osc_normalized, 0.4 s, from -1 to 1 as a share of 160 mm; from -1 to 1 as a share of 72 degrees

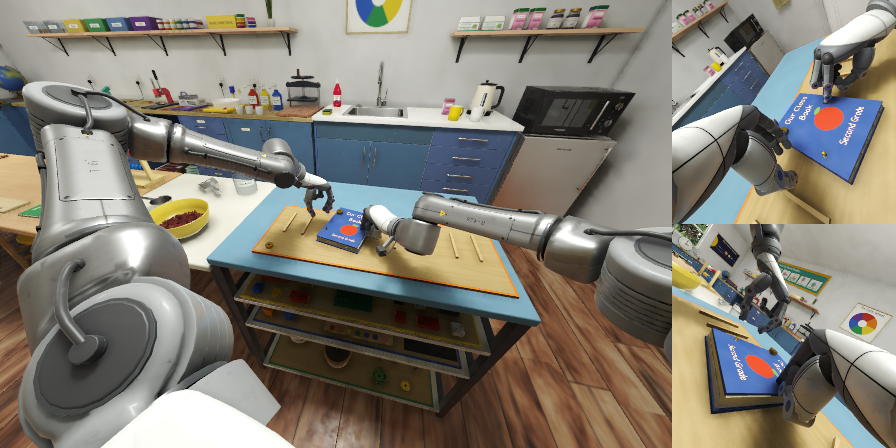R 632 348 40, 23 50 -83, 35 76 55, 0, tips 22 48 87, 18 56 136, 6 47 81, -11 36 72. L 583 496 76, 1 0 -100, -96 28 -1, 33, tips 15 -26 134, 26 -76 135, 7 -75 136, -11 -44 71. Base. Camera 121 57 489, 63 50 -59, 62 -78 0

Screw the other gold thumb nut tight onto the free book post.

[0.000, 0.000, 0.000, 0.000, 0.000, 0.000, 1.00, 0.000, 0.000, 0.000, 0.000, 0.000, 0.000, 0.000, 0.000, 0.000, 0.000, 0.000, 0.000, -0.527, 0.169, -0.010, 0.000, 0.003, 0.039, 0.36, 0.000, 0.000, 0.000, 0.000, 0.000, 0.000, 0.000, 0.000, 0.000, 0.000, 0.000, 0.000, 0.000, 0.000, 0.000]
